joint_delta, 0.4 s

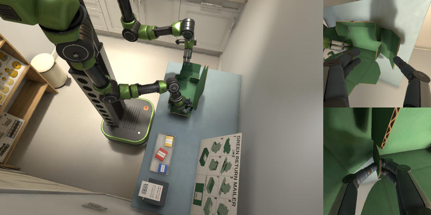R joints -24 -2 90 -38 -74 -52, 538 -86 953, 51 24 -83, -12 97 21, 0, tips 0 -7 144, 12 7 147, -12 7 146. L joints -1 -2 116 -16 -102 -96, 473 185 1072, 14 -42 -90, 13 91 -40, 74, tips 0 46 146, 12 -45 147, -12 -45 147. Torso joints 835. Base. Camera 476 -634 2105, -8 40 -91, 97 22 1

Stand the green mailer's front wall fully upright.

R501502492502500499500t500513494i500483491m500486494 L500501500500500500552t500528500i500471500m500473500 B500500500
